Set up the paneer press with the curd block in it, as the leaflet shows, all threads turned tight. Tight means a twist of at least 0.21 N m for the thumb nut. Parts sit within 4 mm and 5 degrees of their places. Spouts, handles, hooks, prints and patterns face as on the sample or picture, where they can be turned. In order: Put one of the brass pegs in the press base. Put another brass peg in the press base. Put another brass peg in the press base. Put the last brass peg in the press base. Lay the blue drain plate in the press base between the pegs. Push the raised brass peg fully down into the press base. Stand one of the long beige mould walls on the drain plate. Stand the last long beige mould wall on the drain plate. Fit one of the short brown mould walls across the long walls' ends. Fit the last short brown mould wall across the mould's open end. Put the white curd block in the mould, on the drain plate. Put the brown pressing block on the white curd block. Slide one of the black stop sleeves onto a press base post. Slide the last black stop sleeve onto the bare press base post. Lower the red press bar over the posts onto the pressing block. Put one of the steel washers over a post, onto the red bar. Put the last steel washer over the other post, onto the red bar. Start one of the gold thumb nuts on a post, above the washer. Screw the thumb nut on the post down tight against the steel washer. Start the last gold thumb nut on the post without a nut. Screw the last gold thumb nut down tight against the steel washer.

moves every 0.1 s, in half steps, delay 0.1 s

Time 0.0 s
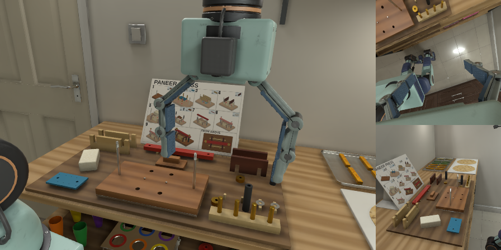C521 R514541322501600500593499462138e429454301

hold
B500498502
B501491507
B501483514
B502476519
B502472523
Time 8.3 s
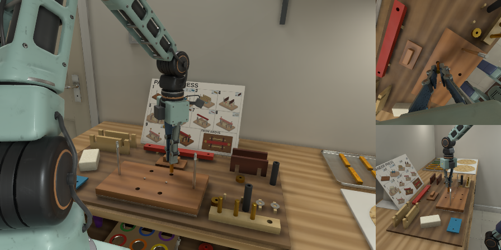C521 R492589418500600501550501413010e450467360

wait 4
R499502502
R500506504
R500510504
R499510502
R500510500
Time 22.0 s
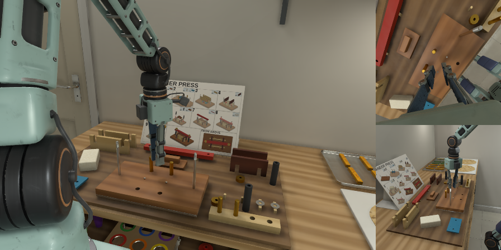C521 R484586410502600503550502413023e448461349

R572500416497500501500
R581500423
R591502435497500501500
R597500445
R599500457
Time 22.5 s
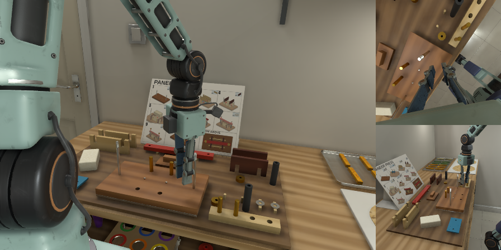C521 R505586388501600502550502413023e457457341

R602500466496500500500
R599504471
R589506477
R563508483
R534510491
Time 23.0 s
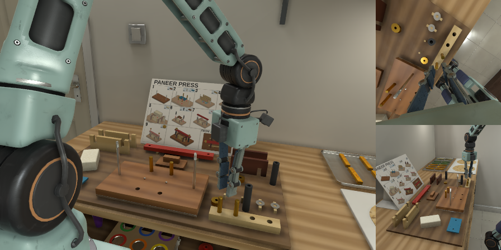C521 R532587378500600500550500413023e469462349

R515508497
hold
R500500500
hold
hold
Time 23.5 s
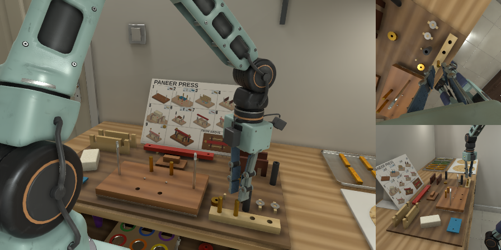C521 R536588376501600500550500413023e472464351

hold
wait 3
R500510500
R500522500
R500536500
R500540500
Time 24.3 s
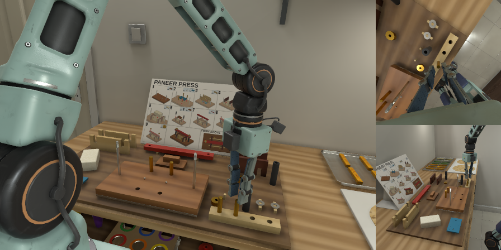C521 R536591377501600500550500413024e472465352

R500536500e510516523
R500528500
R500516500
hold
hold
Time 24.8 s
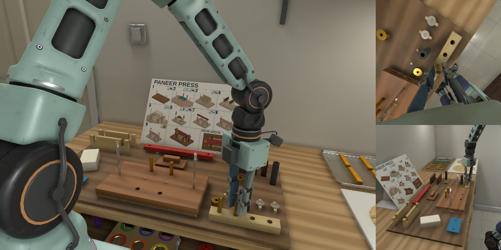C521 R536599377501600500550500413023e475468357

R500500500500500500476
R500500500
hold
hold
hold
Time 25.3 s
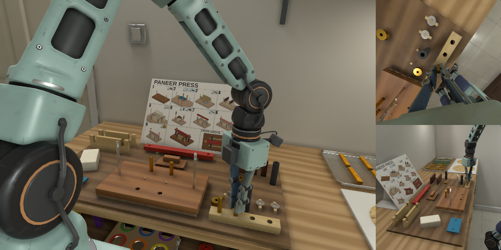C521 R536599376501600500550500413011e475468357

hold
hold
hold
R500486500
R500474500
R496462498
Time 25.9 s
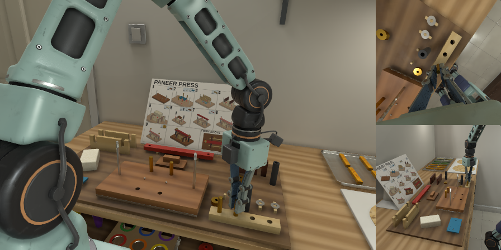C521 R536598376501600500550500413010e475468356

R489454494
R471456487
R449466480
R429478476
R413490481
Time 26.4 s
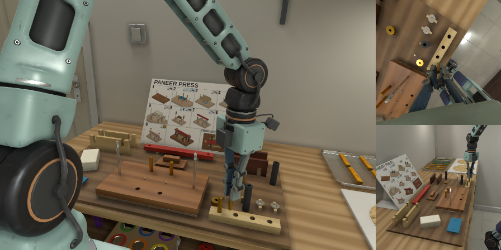C521 R530587374501600500550500413010e467461347

R404496506
R403500530
R408500551
R413500563
R418500565501500503500
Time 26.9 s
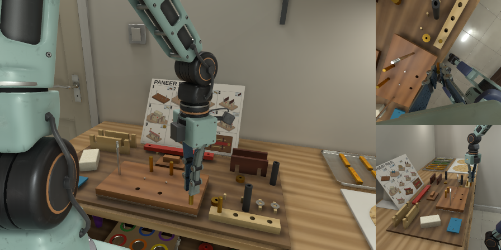C521 R505586378502600500550499413010e457455334

R426502563
R442504551
R458506537
R476510519
R492512507
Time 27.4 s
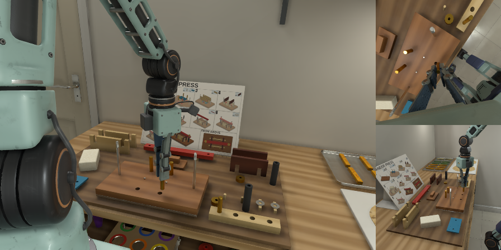C521 R487587393501600500550500413010e452457339

R499510502
R502504501
hold
hold
hold
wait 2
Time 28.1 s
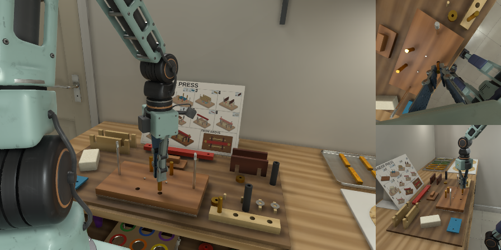C521 R486589394500600501550500413010e452457341

hold
R500502500
R500506500
R499510502
R499512502
R500512500
R500510500
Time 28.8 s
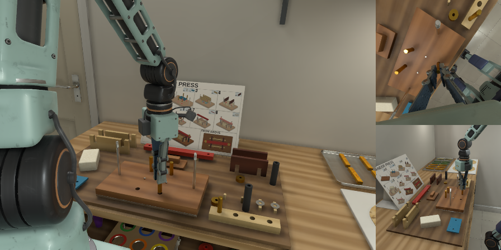C521 R486591394500600500550500413010e452458343

R500510500
R500512500
R500512500
R500512500
R500514500
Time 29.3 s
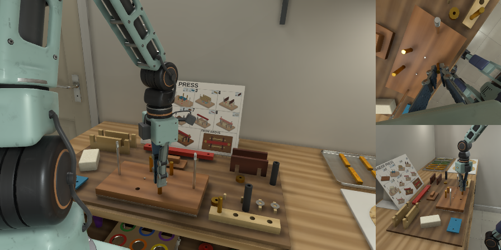C521 R486594394500600500550500413010e452459345

R500516500
R500516500
R500516500
R500516500
hold
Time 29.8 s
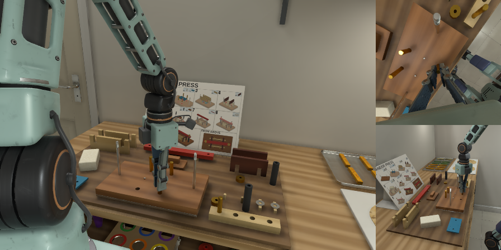C521 R486597394500600501550500413010e452460347

R500500500
hold
hold
hold
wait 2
R500500500500500500513
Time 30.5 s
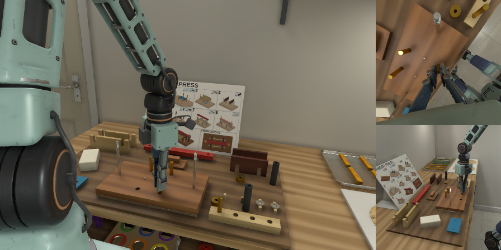C521 R486597394500600501550500413010e452460347

R500498500
hold
hold
hold
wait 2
R500486500
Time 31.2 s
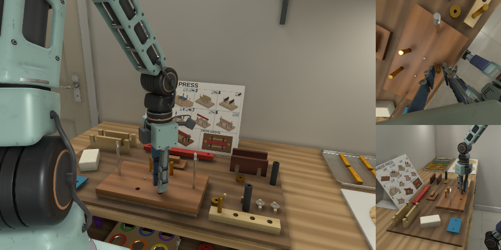C521 R486596394500600501550500413024e452460347

R500470500
R500460500
R504458497
R517470493
R533484488
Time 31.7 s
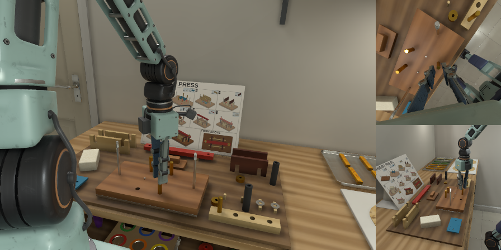C521 R486588394500600501550501413024e452457340

R563494479
R587498469
R603500464
R605500463
R603502464
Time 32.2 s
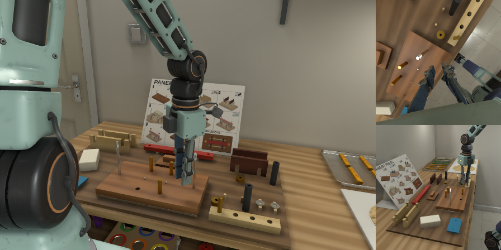C521 R505586387500600501550501413024e458458341

R590506466
R565510475
R539512487
R516508495
hold
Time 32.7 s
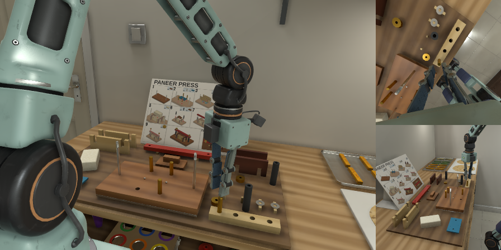C521 R526588380500600500550500413024e467461347

hold
hold
hold
hold
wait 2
R502512501
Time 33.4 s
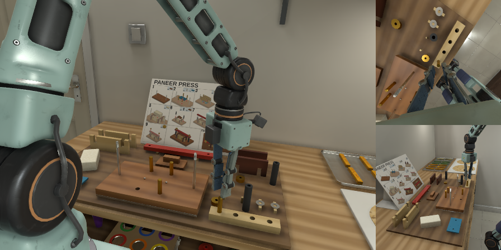C521 R526588379500600500550500413024e467461347

R502524501
R500534500
R498540499
R500536500
R500528500
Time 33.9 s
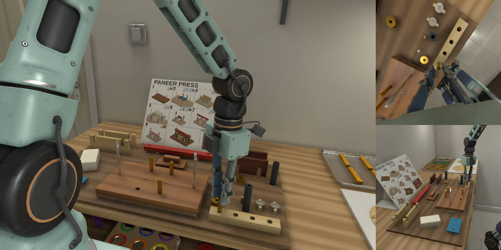C521 R526595379500600500550500413023e470464352

R500514500
hold
hold
R500500500501500498476
hold
